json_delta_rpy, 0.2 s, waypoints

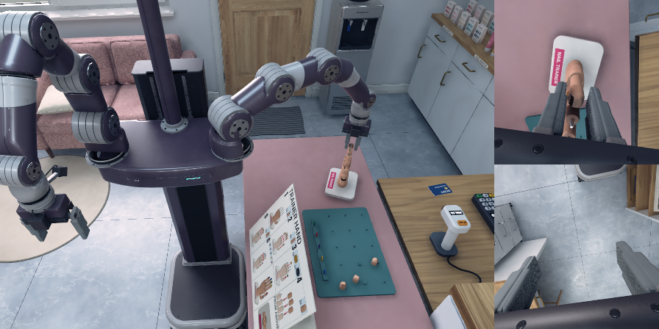R 341 -230 409, 0 0 -100, 0 100 0, 94. L -157 654 200, 1 -1 -100, 38 93 -1, 27. Base. Camera 834 220 1105, -71 1 -70, 4 100 -3

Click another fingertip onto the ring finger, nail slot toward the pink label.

{"right": {"position": {"x": 0.1, "y": 0.1, "z": 0.0}, "rotation": {"roll": 0.1, "pitch": 0.0, "yaw": 0.0}}, "left": {"position": {"x": -0.2, "y": -0.1, "z": 17.7}}}
